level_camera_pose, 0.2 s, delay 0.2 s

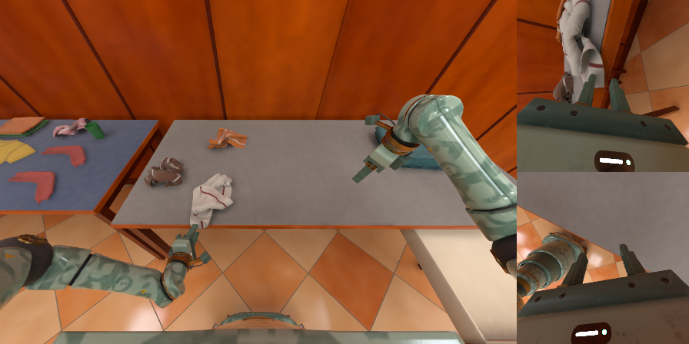R 317 386 345, -12 98 14, 77 0 64, 59. L -241 637 273, 1 41 91, 0 91 -41, 26. Base. Head 0 48. Camera 1389, 0 74 67, 100 0 0
R579596336488598514577500564059 L440659318501541591500591459026 B500500500 E500500

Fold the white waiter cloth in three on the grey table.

L439658318501541591500591459009
